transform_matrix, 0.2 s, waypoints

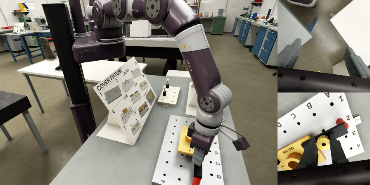R 220 -660 92, -1 0 -100, -84 -54 0, 28. L 277 330 334, -1 0 -100, -1 100 0, 94. Base. Camera -58 -899 521, 28 82 -49, 94 -34 -4
right matrix: 0.537 -0.844 -0.008 0.220 -0.844 -0.537 0.003 -0.660 -0.007 0.005 -1.000 0.092; gripper: 0.028
left matrix: -1.000 -0.008 -0.011 0.277 -0.008 1.000 0.000 0.330 0.011 0.000 -1.000 0.334; gripper: 0.094
base: 0.000 0.000 0.000

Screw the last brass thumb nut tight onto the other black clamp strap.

right matrix: 0.536 -0.844 -0.008 0.220 -0.844 -0.536 0.002 -0.660 -0.006 0.005 -1.000 0.092; gripper: 0.042
left matrix: -1.000 -0.008 -0.011 0.277 -0.008 1.000 -0.002 0.330 0.011 -0.002 -1.000 0.334
